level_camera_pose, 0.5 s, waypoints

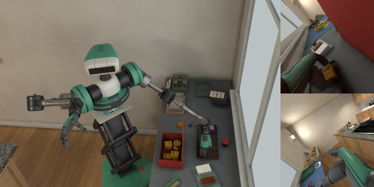R -401 979 878, 56 31 -77, -80 -4 -60, 96, tips 15 -12 123, 21 106 124, 4 106 125, -13 107 122, -28 104 102. L 287 1583 1212, -1 100 -7, 15 7 99, 47, tips 15 -16 124, 24 -78 125, 6 -78 125, -9 -41 61, -21 -39 55. Base. Camera 1607, -6 64 77, 100 10 0
R400745470556531423420496440096t500500500i500500500m500500500r500500500l500500500 L572896553499600493515507599047t500500500i500500500m500500500r500500500l500500500 B500500500

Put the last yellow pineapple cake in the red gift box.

L573883558498600492515508599032t501488499i500506499m500506498r499500497l500499497
